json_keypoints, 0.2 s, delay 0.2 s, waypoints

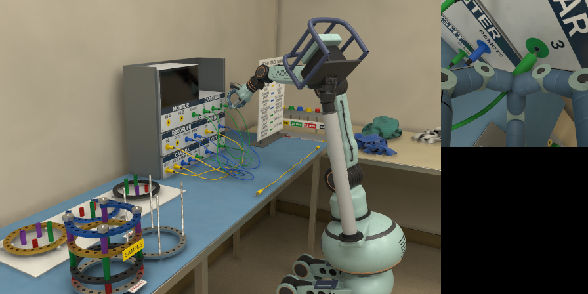R 580 -106 235, 75 0 -66, 28 -91 32, 1, tips 0 -9 133, 5 3 130, -8 6 133. Base. Camera -363 1648 606, 47 -84 -28, -87 -49 0
{"arm": {"points": [490.4, -106.1, 314.6, 577.5, -96.9, 231.8, 583.3, -115.8, 238.4], "thumb": [0.0, -9.2, 132.8], "index": [5.0, 3.1, 130.0], "middle": [-8.0, 6.3, 133.2]}, "base": [0.0, 0.0, 0.000]}

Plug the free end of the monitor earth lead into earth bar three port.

{"arm": {"points": [494.9, -106.5, 318.6, 579.4, -96.2, 233.4, 585.4, -114.3, 239.4], "thumb": [0.0, 0.0, 126.4], "index": [-2.5, -1.6, 124.1], "middle": [2.5, -1.4, 124.4]}, "base": [-0.1, 0.0, 0.000]}
